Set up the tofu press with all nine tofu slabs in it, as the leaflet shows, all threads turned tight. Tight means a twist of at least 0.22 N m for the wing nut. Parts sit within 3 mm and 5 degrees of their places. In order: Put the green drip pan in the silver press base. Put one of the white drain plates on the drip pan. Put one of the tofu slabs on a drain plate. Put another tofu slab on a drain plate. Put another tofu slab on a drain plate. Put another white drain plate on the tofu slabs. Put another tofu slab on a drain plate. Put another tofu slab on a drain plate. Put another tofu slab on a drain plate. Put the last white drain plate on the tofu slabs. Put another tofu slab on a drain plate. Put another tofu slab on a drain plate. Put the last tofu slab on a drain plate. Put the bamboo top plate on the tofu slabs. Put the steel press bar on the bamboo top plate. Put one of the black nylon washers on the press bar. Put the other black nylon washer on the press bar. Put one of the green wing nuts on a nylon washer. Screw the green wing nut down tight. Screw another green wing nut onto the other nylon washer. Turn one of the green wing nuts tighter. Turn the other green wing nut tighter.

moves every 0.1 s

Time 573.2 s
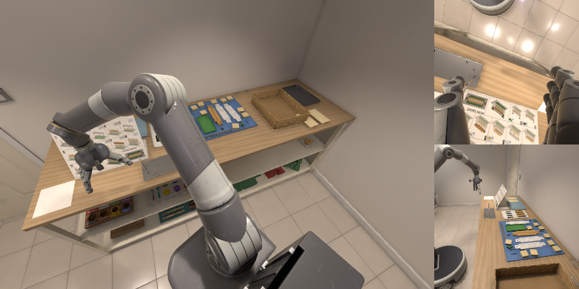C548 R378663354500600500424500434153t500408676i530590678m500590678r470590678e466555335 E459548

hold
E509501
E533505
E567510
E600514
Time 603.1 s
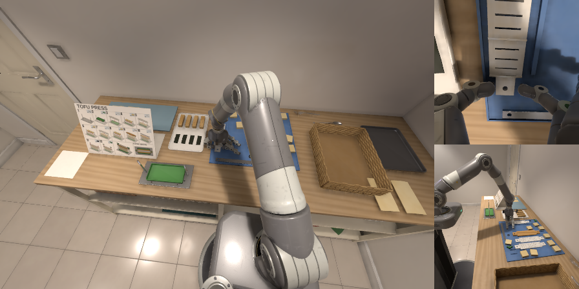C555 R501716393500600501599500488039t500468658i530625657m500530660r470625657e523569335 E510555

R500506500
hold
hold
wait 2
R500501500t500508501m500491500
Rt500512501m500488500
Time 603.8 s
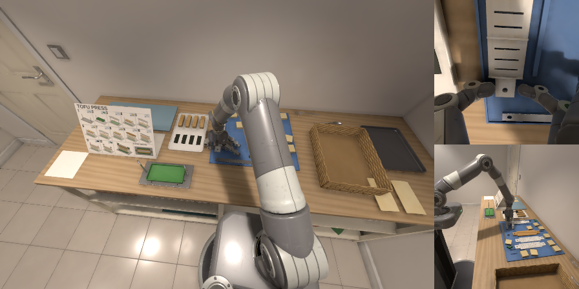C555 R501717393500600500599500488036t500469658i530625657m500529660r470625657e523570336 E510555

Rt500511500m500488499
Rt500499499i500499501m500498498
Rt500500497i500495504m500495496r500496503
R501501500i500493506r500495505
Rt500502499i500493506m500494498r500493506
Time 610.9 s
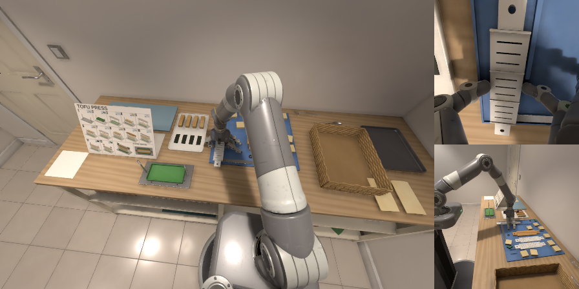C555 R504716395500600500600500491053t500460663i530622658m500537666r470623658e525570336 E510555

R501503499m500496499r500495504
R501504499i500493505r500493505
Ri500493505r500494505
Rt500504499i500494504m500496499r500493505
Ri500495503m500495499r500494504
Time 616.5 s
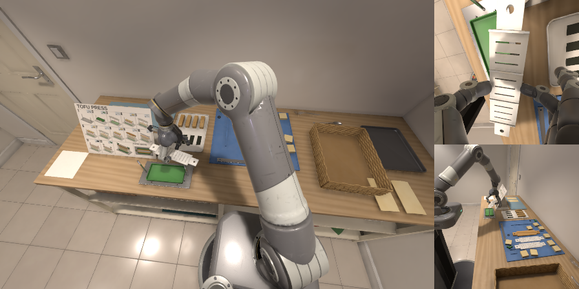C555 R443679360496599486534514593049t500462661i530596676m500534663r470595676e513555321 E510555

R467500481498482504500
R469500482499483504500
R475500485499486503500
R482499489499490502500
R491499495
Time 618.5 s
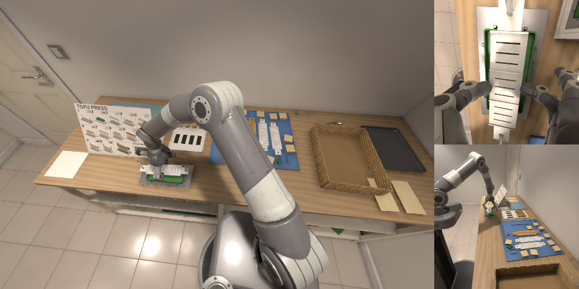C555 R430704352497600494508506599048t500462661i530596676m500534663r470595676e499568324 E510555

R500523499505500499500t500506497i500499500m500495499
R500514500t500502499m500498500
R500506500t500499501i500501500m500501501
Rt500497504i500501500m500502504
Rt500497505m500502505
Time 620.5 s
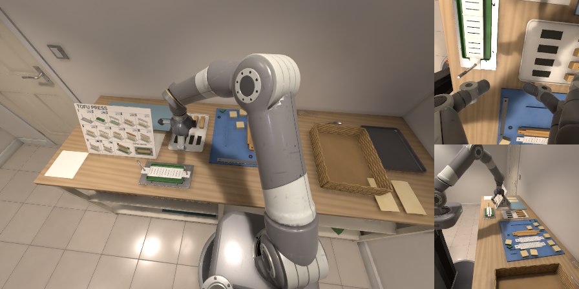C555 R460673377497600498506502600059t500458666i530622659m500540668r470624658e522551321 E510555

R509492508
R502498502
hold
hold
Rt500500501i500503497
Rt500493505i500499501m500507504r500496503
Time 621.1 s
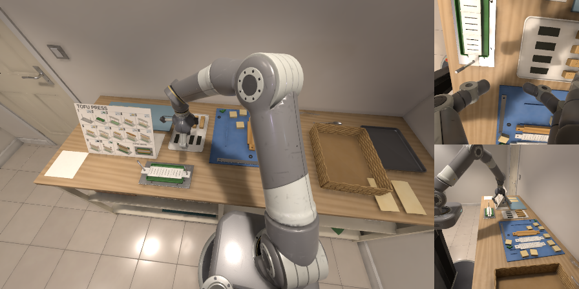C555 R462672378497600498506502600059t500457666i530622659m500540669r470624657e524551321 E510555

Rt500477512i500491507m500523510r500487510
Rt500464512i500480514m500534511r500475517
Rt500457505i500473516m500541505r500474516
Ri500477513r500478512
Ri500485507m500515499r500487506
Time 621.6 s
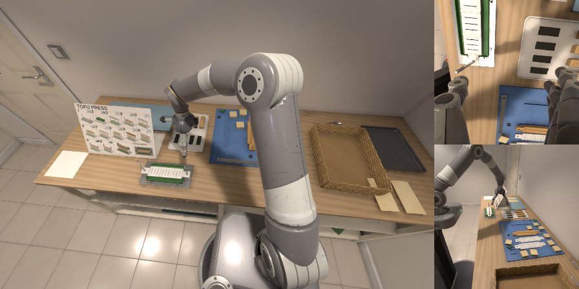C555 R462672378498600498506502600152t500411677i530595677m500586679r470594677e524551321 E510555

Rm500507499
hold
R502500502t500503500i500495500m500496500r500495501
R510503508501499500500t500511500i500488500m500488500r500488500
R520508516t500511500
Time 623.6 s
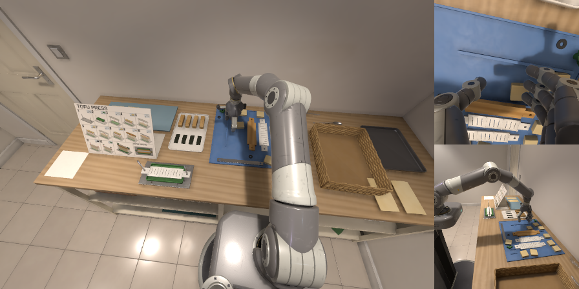C555 R526698431499600501496499600071t500449676i530543678m500543678r470543678e549582344 E510555

R537515529502499499500t500503500i500499500m500499500r500499500
R529512524t500505500
R520508517501499500500t500505500
R510504508t500501500
R503501502t500504500i500498500m500498500r500498500
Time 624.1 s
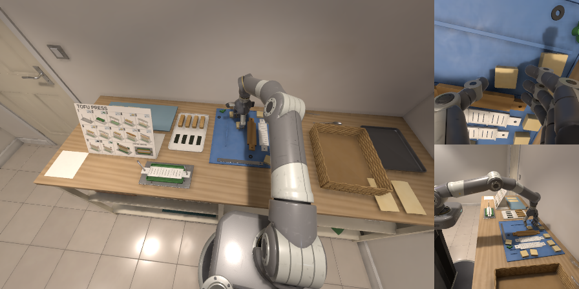C555 R538703440499600502494498600066t500453676i530542678m500542678r470542678e552596348 E510555

Rt500503500i500500499m500501500r500501500
hold
Rt500501500i500501500m500501500r500501500
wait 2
R500501500
R500506500
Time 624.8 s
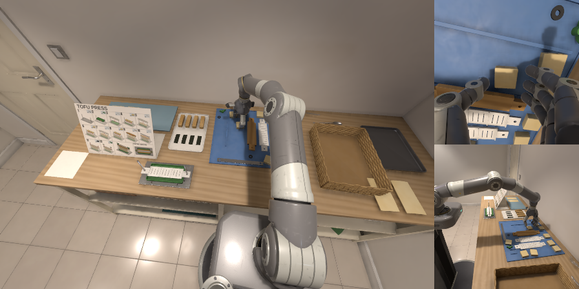C555 R537704440500600503495497600064t500455676i530543678m500542678r470542678e552595348 E510555

R500510500
R500508500
hold
hold
hold
R500501500500501500500
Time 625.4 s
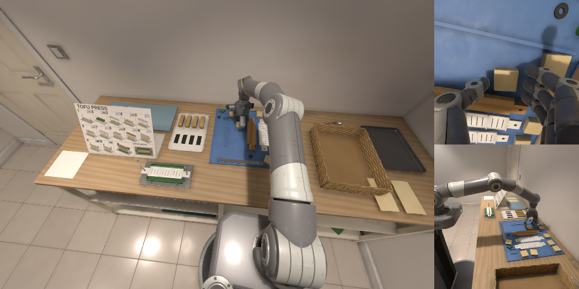C555 R537706440500600503495497600064t500455676i530543678m500542678r470542678e552597349 E510555

R500503499500502500500
R500504499500502500500
R501504500
R501505500
R500505500
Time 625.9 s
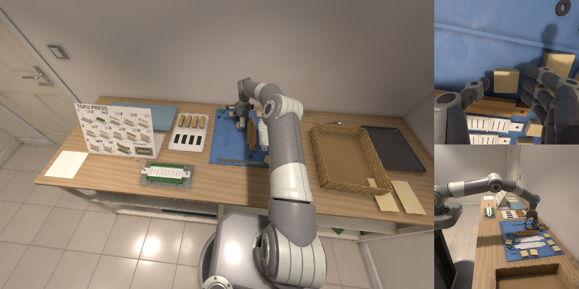C555 R538708440500600503497497600064t500455676i530543678m500542678r470542678e552598349 E510555

R500505500
R500505500
R500505500t500505500i500495500m500495500r500495500
R500505500
R500504500t500505500i500495500m500495500r500495500
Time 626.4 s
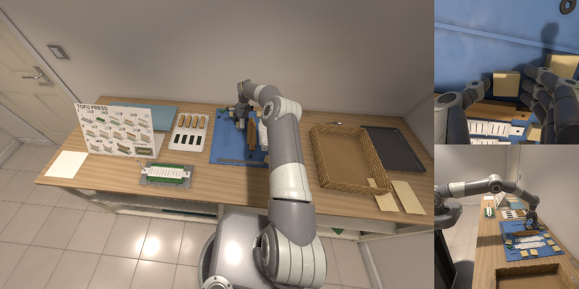C555 R538711440500600503497497600059t500458676i530540678m500539678r470539678e552600349 E510555

Rt500505500i500495500m500495500r500495500
Rt500505500i500495500m500495500r500495500
Rt500502500i500499500m500499500r500499500
Rt500504499i500498499m500498499r500498499
Rt500504499
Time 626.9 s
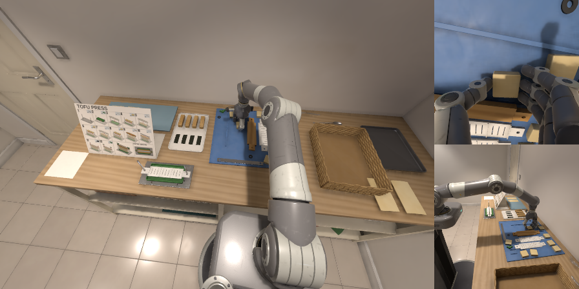C555 R538712440500600503497497600051t500462676i530535678m500535678r470535678e552601350 E510555

Rt500505499i500498500m500497500r500497500
R500492499r500498500
R500479499
R491474492i500499500m500496500r500497500
R477479481500501500500m500496499
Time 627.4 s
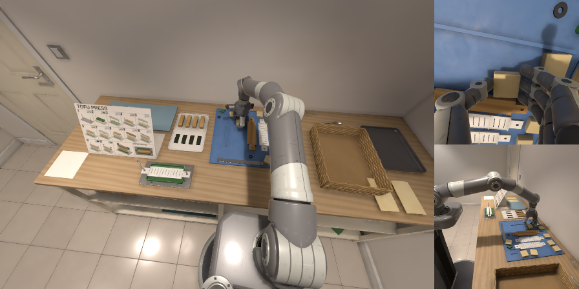C555 R536705439500600503497497600048t500464676i530533678m500535678r470534678e552594348 E510555

R465486472
R460490468500501500500
R459492466499502500500e488471488
R459493466e487475489
R458493466499501500500e484477489
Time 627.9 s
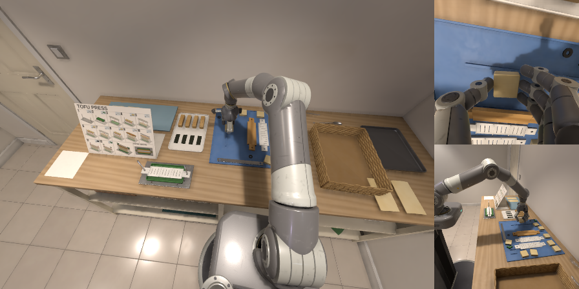C555 R515699422500600503500497600046t500464676i530533678m500533678r470533678e545577342 E510555

R458493467500501500500
R459493467500501500500
R460492466499501500500
R460492467499501500500
R459493467499502500500i500499500
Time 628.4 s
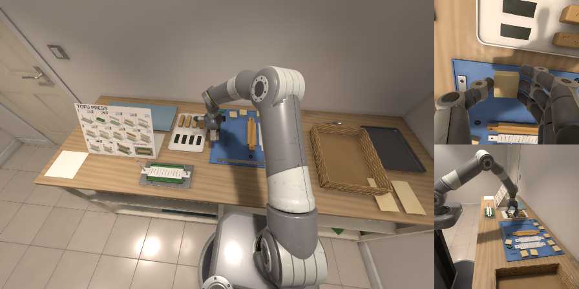C555 R492695403500600504502496600046t500464676i530533678m500533678r470533678e534566335 E510555

R459493466
R459493466500501500500
R459493467500501500500m500498500
R459493467
R460493467499501501500t500502500
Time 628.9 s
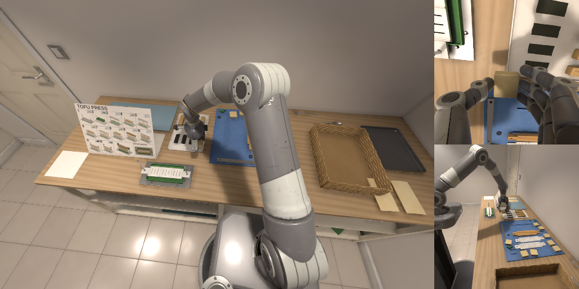C555 R470692385500600504504496600046t500464676i530532678m500533678r470533678e522559328 E510555

R460493466e482494488
R461495464500501500500e481495488
R464498462500502500500t500501500m500499500
R469502458
R475507455500501500500
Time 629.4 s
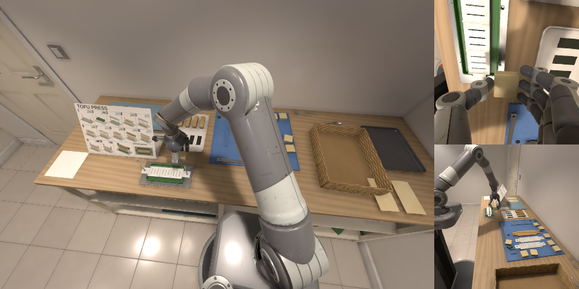C555 R450690364500600503507497600046t500464676i530532678m500533678r470533678e511556320 E510555

R482509459500501500500r500499500
R490508468i500501500
R496506480m500499500
R499503491
hold
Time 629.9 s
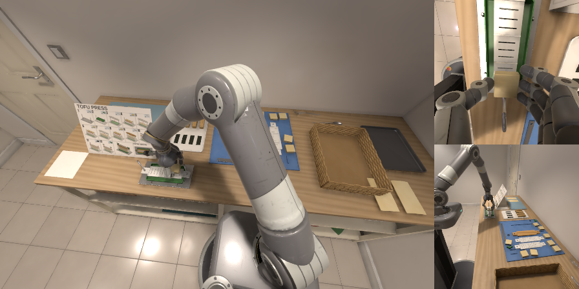C555 R444694350500600504508496600046t500464676i530533678m500533678r470533678e505554315 E510555

hold
hold
R501511500
R500522500
R500523500
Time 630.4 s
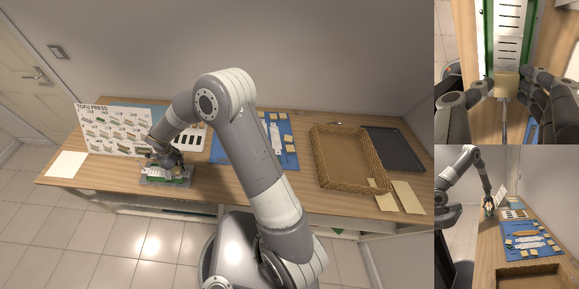C555 R444700349500600503508497600046t500464676i530533678m500534678r470533678e503557317 E510555

R500517500t500501500m500499500r500500499
R501509500t500501500m500499500r500500499
R501504499t500499500i500501500m500501500r500501500
Rt500498500i500503500m500502500r500502501
Rt500496500i500504500m500504500r500504501
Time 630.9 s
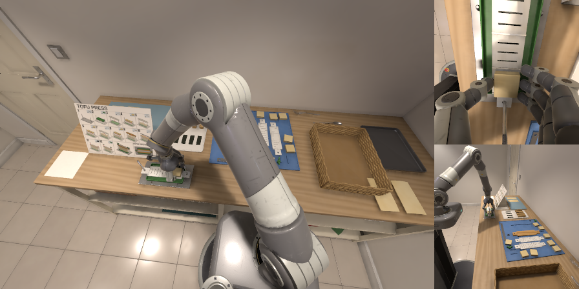C555 R444704349500600503508497600049t500463676i530534678m500535679r470535678e501560318 E510555

Rt500495500i500505500m500505500r500505500
Rt500494500i500506500m500506500r500506500
hold
hold
R500487500
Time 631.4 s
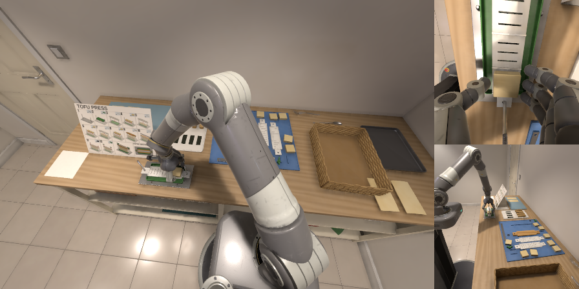C555 R444704349500600503508497600060t500457676i530541678m500541678r470540679e501559318 E510555

R502474500t500498500i500502500m500502500r500502500
R512470500500501499500
R525474500500502499500
R538485499499503500500e529481495
R548496498499504501500
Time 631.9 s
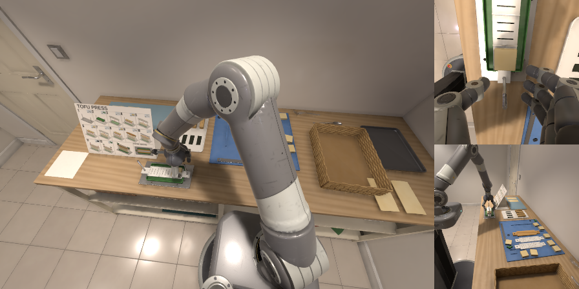C555 R457691349500600503512497599063t500456676i530542678m500542678r470542679e511549313 E510555

R552500498499504500500
R552500499498504500500
R552501500498504500500
R552502502499504500500
R551502504499504500500
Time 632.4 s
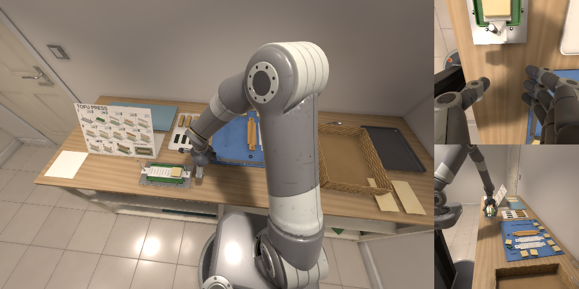C555 R485692349499600502519499598063t500456676i530542678m500542678r470542679e526542311 E510555

R551503506499505500500
R551504508499505500500
R551505510499504500500
R550506512499504499500
R549506513499504499500
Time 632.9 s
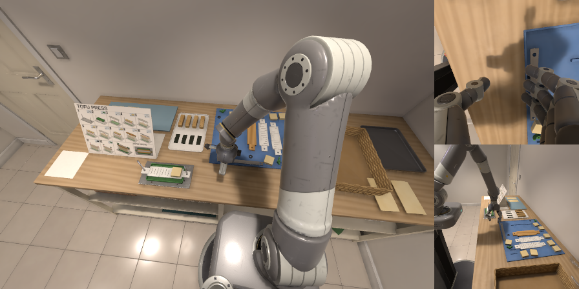C555 R513695354499600500527500596063t500456676i530542678m500542678r470542679e541541312 E510555

R549506515499504500500e530505507
R549507515499504500500e531507507
R550507515499504500500
R549506515499504500500
R549506515500504500500
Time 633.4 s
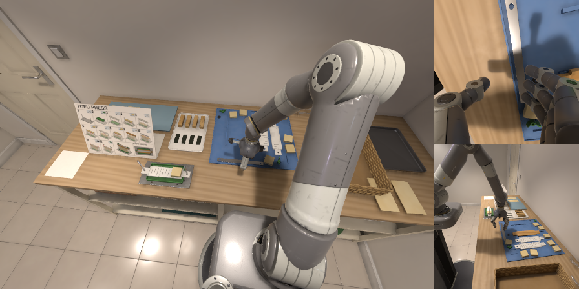C555 R540698363498600498534503594063t500456676i530542678m500542678r470542679e557544315 E510555

R549507514500504500500
R549507514499504500500
R548507515499504499500
R547506515500504499500
R544507513500504500500
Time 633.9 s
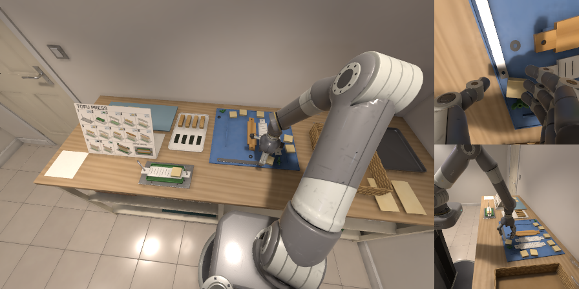C555 R567702370498600497541504591063t500456676i530542678m500542678r470542679e571550317 E510555

R532510509
R517512506500501500500
R506508503
hold
hold
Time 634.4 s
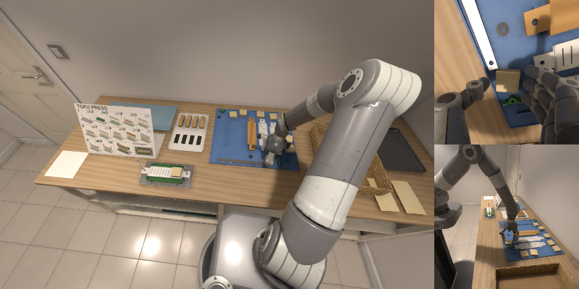C555 R573706373498600496543504590063t500456676i530542678m500542678r470542679e577555319 E510555

hold
hold
R500502500
R500504500
R500505500
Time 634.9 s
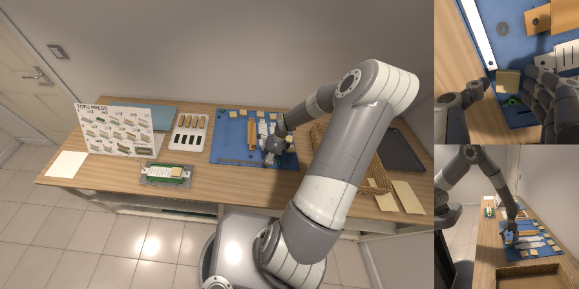C555 R573707373498600496543504590063t500456676i530542678m500542678r470542679e577556320 E510555

R500505500
R500505500
R500505500
R500505500
R500505500t500504500i500496500m500495500r500495500
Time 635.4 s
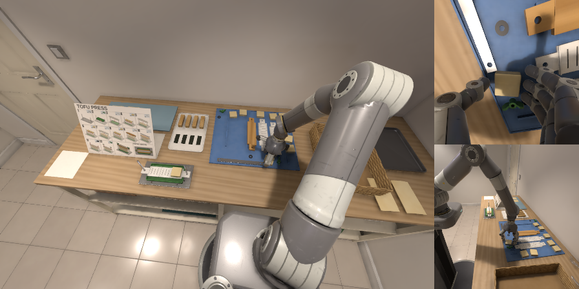C555 R573710373498600496543504590063t500456676i530542678m500542678r470542679e577557321 E510555

R500505500t500505500i500495500
R500504500t500505500m500494500r500494500
R500502500t500505500i500495500m500494499r500494499
Rt500505500i500495500
Rt500502500i500499500m500499500r500499500
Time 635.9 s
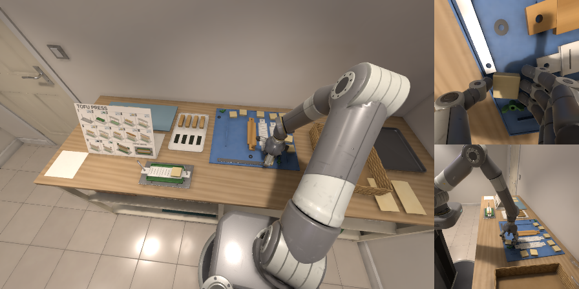C555 R574711373498600497543504590050t500462676i530535678m500535678r470535678e577558322 E510555

Rt500504499i500499500m500498500r500498500
hold
R500500500t500504499m500497499r500496499
R500498500i500499499
R500487500i500499500e502492492
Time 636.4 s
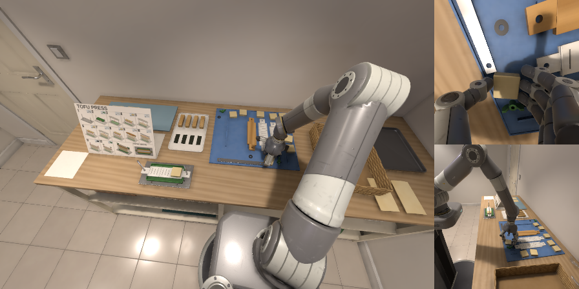C555 R573710372498600496543504590048t500463676i530534678m500534678r470534678e577558322 E510555

R496476500500499500500m500498500e499485487
R480476500500498500500e489484491
R462484501500498500500i500499500e479489498
R451491503500497500500e474493504
R449495503499496500500t500503500m500498500e473496507
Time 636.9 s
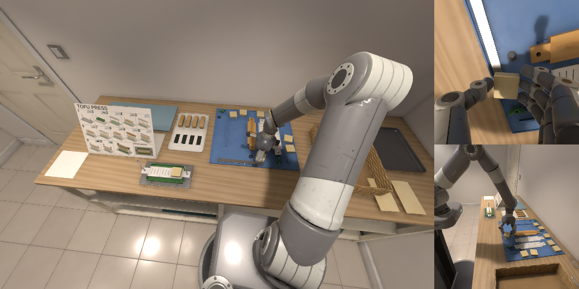C555 R557701373498600497539504592047t500464676i530534678m500534678r470534678e570552319 E510555

R449496502499497500500r500497500e474498507
R448496503500497500500e474499506
R447495503500497500500t500503500i500499500m500497500e474499506
R448495503500497500500
R449496503500496500500t500504499r500497499
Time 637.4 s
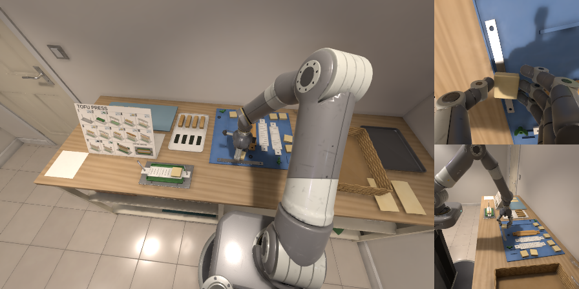C555 R528699375499600496533504594046t500464676i530533678m500533678r470533678e555551323 E510555

R449496502500496501500i500499500
R448496502500497501500t500503499r500498500
R448496502500497500500t500501500
R448495503501496500500m500498499
R448495503501496501500i500501500
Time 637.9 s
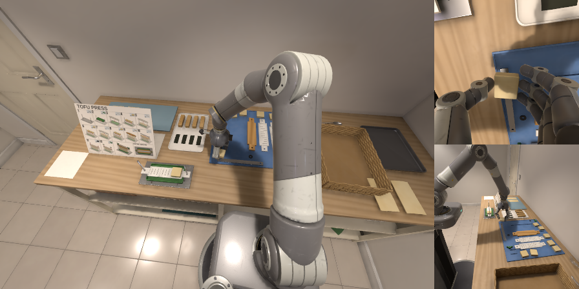C555 R499697376499600497527504596045t500464676i530532678m500533678r470533678e540553325 E510555

R448495502500497501500m500499500
R448496502500497500500t500501500r500499500e475511506
R448496500500497500500
R449496497501497500500
R450496492501496500500
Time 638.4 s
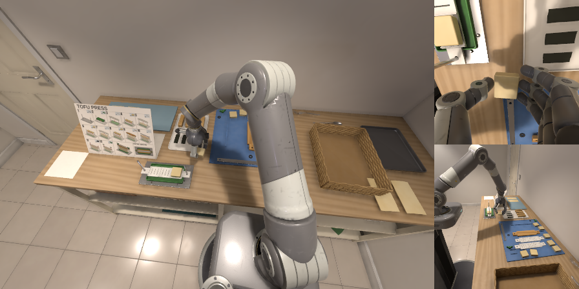C555 R471695376499600497521503598046t500464676i530533678m500533678r470533678e525558327 E510555

R450497487500496501500
R451498482500497501500
R453498478500497500500
R455498473501496500500
R458500470501496501500
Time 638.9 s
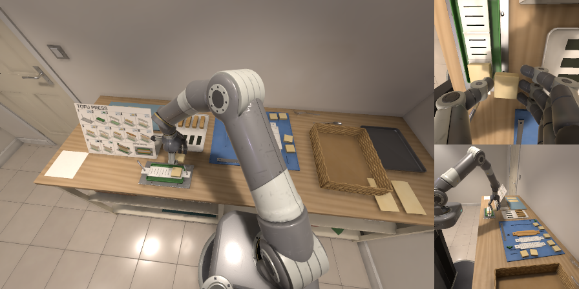C555 R445694364499600497514503599046t500464676i530533678m500533678r470533678e510561324 E510555

R460500468500497501500
R462499469500497500500e479505492
R469499474500497500500
R479500482
R490499491500499501500
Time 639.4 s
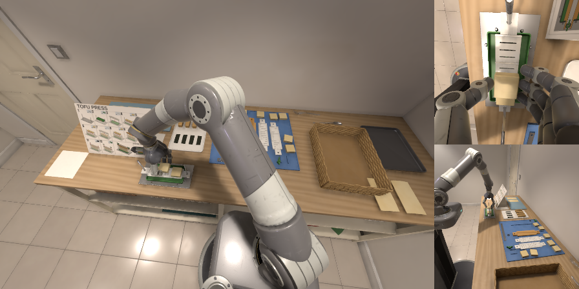C555 R428694351499600497510503599046t500464676i530533678m500533678r470533678e499563320 E510555

hold
R500500500
R500500500
hold
hold
R500511501500499499500
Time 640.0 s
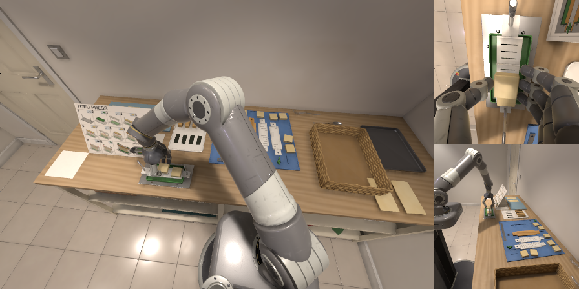C555 R428694351499600497509503600046t500464676i530533678m500533678r470533678e499563320 E510555

R500522502500498498500
R500523502
R500517502t500501500
R501509500500500500500t500501500m500499500r500499500
R501504499t500499500i500501500m500501500r500501500
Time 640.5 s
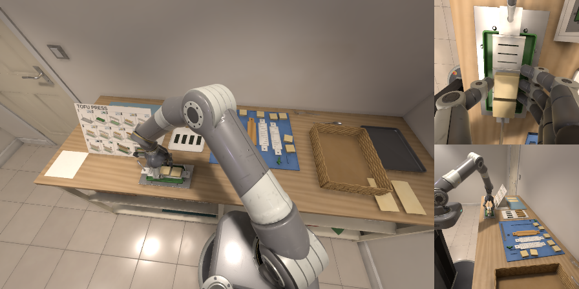C555 R428703352501600496508504600046t500464676i530533678m500533679r470533678e495570322 E510555

Rt500498500i500503500m500503500r500502500
Rt500496500i500504500m500504500r500504500
R500499500t500495500i500505500m500505500r500505500
Rt500494500i500505500m500506500r500507500
hold
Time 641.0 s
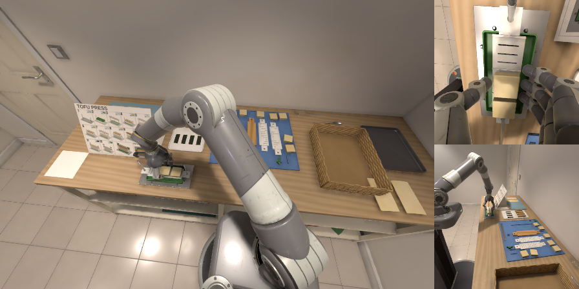C555 R428704352501600496508504600056t500459676i530538678m500538679r470538679e495570322 E510555

Rr500503499
hold
R500493500
R500480500i500501500
R506471504500502500500t500501499i500500501m500499499r500499500
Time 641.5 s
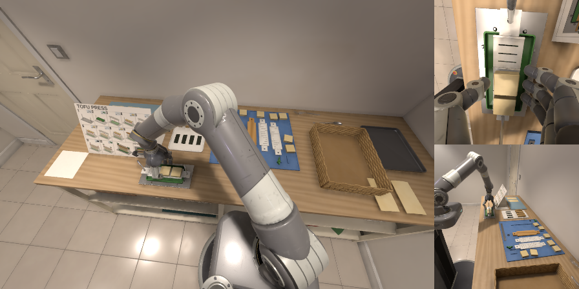C555 R428700351501600497508503600061t500457676i530540678m500541679r470541678e496567321 E510555

R517472511500505500500
R528481521500509499500
R537491528500512499500
R542498531500513499500i500500499
R545501530500514499500
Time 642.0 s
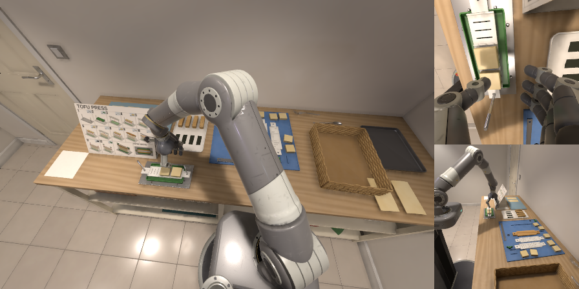C555 R444691363501600497525503597059t500458675i530540679m500540678r470540678e506560322 E510555

R547502526500514499500
R549502522500514499500e524494506
R550502519500514499500e524494505
R550503516501514499500e523493502
R551504514501514498500
